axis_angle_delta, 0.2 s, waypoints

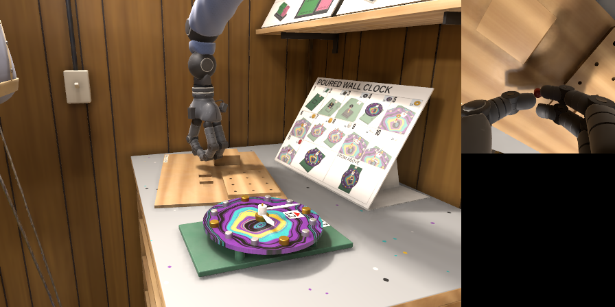R 612 164 46, 1 -2 -100, 39 -92 2, 2, tips 0 -15 159, 15 12 161, -15 8 159. Camera 385 -804 337, 29 92 -27, 95 -30 0

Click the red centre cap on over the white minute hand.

position: 0.1 -5.4 1.9; rotation: -0.20 0.97 -0.13 0.2; gripper: 0.0; thumb: 0.0 0.3 -0.2; index: 0.0 -0.5 -0.2; middle: 0.0 0.0 0.0
